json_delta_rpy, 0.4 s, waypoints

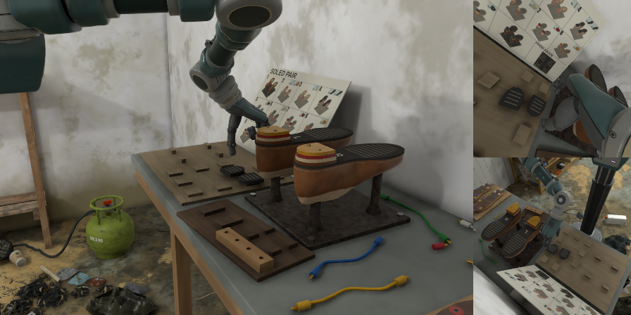R 544 -29 926, 0 0 -100, 100 -5 0, 67, tips 15 5 125, 24 88 125, 7 87 125, -10 40 66, -22 39 59. Base. Camera 51 -860 1226, 46 83 -32, 87 -49 0

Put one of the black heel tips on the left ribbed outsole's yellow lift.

{"arm": {"position": {"x": 5.4, "y": 2.1, "z": -78.8}, "rotation": {"roll": -0.1, "pitch": 0.0, "yaw": -0.3}, "thumb": {"thumb_x": 0.1, "thumb_y": -0.2, "thumb_z": 0.0}, "index": {"index_x": 0.0, "index_y": 0.2, "index_z": 0.0}, "middle": {"middle_x": 0.0, "middle_y": 0.2, "middle_z": 0.0}, "ring": {"ring_x": -0.1, "ring_y": 0.3, "ring_z": -0.5}, "little": {"little_x": 0.3, "little_y": -0.1, "little_z": -0.2}}}
